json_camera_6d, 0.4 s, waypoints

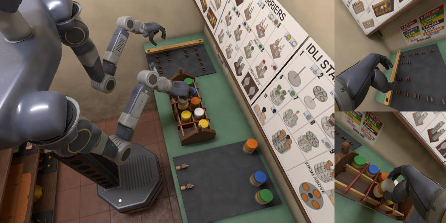R 71 -70 963, 20 50 85, 96 -28 -6, 40, tips 16 20 124, 24 75 125, 6 76 125, -10 43 55, -22 42 51. L -46 -407 1140, 31 41 86, -70 71 -9, 45, tips 15 -17 124, 24 -77 125, 6 -77 125, -10 -41 66, -22 -39 59. Base. Camera 944, -6 -52 -85
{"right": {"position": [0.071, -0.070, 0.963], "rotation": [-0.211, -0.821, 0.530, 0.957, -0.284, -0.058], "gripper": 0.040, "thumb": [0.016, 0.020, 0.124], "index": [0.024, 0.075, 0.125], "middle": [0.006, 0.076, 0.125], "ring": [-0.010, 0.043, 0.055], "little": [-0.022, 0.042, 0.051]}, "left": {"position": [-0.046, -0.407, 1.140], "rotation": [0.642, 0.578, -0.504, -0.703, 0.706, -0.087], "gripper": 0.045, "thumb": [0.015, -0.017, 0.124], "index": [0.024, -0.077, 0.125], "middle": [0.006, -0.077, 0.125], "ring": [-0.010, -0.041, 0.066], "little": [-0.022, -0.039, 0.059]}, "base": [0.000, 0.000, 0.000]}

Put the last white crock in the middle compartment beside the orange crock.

{"right": {"position": [0.072, -0.066, 0.970], "rotation": [-0.211, -0.821, 0.530, 0.957, -0.284, -0.059], "gripper": 0.026, "thumb": [0.016, 0.035, 0.121], "index": [0.023, 0.069, 0.125], "middle": [0.006, 0.069, 0.124], "ring": [-0.010, 0.043, 0.055], "little": [-0.021, 0.041, 0.051]}, "left": {"position": [-0.046, -0.407, 1.140], "rotation": [0.644, 0.578, -0.501, -0.701, 0.708, -0.086], "gripper": 0.045, "thumb": [0.015, -0.017, 0.124], "index": [0.024, -0.077, 0.125], "middle": [0.006, -0.077, 0.125], "ring": [-0.010, -0.041, 0.067], "little": [-0.022, -0.039, 0.060]}, "base": [0.000, 0.000, 0.000]}
